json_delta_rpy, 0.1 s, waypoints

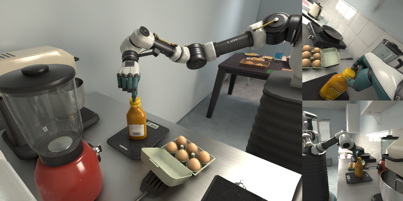R 535 -504 1094, 28 23 -93, 72 60 36, 15, tips 15 27 124, 15 70 125, 7 43 72, -10 41 63, -22 39 58. Camera 948 -91 1388, -68 -56 -47, -62 78 -2

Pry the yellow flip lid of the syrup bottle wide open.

{"arm": {"position": {"x": 0.4, "y": -0.2, "z": 0.1}, "rotation": {"roll": -2.6, "pitch": 3.0, "yaw": -0.1}, "grip": 0.00, "thumb": {"thumb_x": 0.1, "thumb_y": 8.6, "thumb_z": -2.1}, "index": {"index_x": 1.0, "index_y": -8.0, "index_z": -1.1}, "middle": {"middle_x": 0.0, "middle_y": 0.1, "middle_z": -4.6}, "ring": {"ring_x": 0.1, "ring_y": -0.1, "ring_z": -4.4}, "little": {"little_x": 0.5, "little_y": 0.0, "little_z": -2.9}}}
